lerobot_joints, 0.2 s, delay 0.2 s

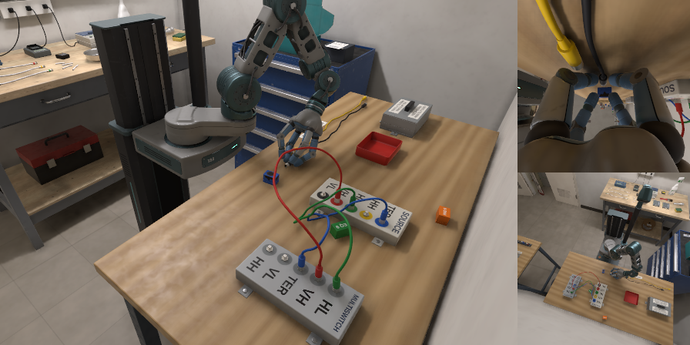R joints -40 -20 23 133 43 57 74, 374 135 29, 1 -71 -71, 71 -49 50, 32, tips 0 -25 158, 25 0 158, 0 26 157, -26 0 158. Torso joints 583. Base. Camera 817 -604 583, -49 64 -58, 78 62 2
{"j1.pos": -39.7, "j2.pos": -19.9, "j3.pos": 22.7, "j4.pos": 133.1, "j5.pos": 42.7, "j6.pos": 57.2, "j7.pos": 74.1, "grip.pos": 20, "thumb_x.pos": 0.0, "thumb_y.pos": -25.3, "thumb_z.pos": 157.6, "index_x.pos": 25.4, "index_y.pos": 0.0, "index_z.pos": 157.5, "middle_x.pos": 0.0, "middle_y.pos": 25.6, "middle_z.pos": 157.4, "ring_x.pos": -26.1, "ring_y.pos": 0.0, "ring_z.pos": 157.7, "t1.pos": 582.6, "forward.pos": 0.0, "left.pos": 0.0, "turn_left.pos": 0.0}

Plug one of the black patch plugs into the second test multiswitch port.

{"j1.pos": -39.7, "j2.pos": -19.7, "j3.pos": 23.5, "j4.pos": 133.1, "j5.pos": 41.9, "j6.pos": 56.5, "j7.pos": 74.8, "grip.pos": 13, "thumb_x.pos": 0.0, "thumb_y.pos": -19.2, "thumb_z.pos": 157.6, "index_x.pos": 19.4, "index_y.pos": 0.0, "index_z.pos": 157.5, "middle_x.pos": 0.0, "middle_y.pos": 20.6, "middle_z.pos": 157.4, "ring_x.pos": -19.1, "ring_y.pos": 0.0, "ring_z.pos": 157.8, "t1.pos": 582.5, "forward.pos": 0.0, "left.pos": 0.0, "turn_left.pos": 0.0}
